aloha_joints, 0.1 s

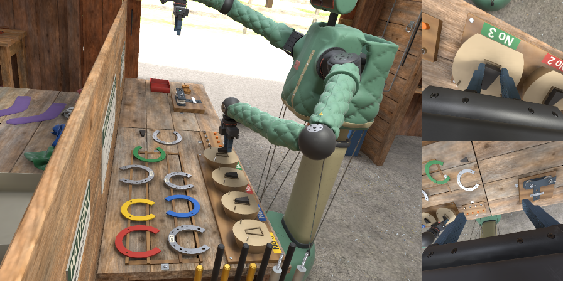R joints 111 51 -95 103 -75 98 -127, 754 -268 1371, 0 0 -100, 0 -100 0, 110. L joints 66 55 -92 129 -109 84 85, 520 198 944, -9 0 -100, -16 99 1, 30. Torso joints 825. Base. Camera 975 1531 1664, -24 -86 -44, -97 19 15
[1.153, 0.967, -1.600, 2.259, -1.909, 1.459, 1.478, 0.28, 1.936, 0.891, -1.654, 1.801, -1.306, 1.711, -2.222, 1.00, 0.825, 0.000, 0.000, 0.000]

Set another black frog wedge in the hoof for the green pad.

[1.143, 0.969, -1.603, 2.255, -1.923, 1.452, 1.490, 0.24, 1.936, 0.891, -1.655, 1.801, -1.307, 1.711, -2.222, 1.00, 0.826, 0.000, 0.000, 0.001]
